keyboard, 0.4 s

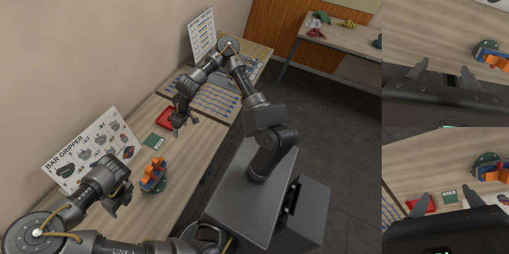R 23 852 696, 0 100 0, -47 0 -88, 80. L -186 858 311, 0 100 0, 48 0 88, 79. Base. Camera 1886, 7 76 64, 100 -9 0

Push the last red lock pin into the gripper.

R> d4 f5 w7
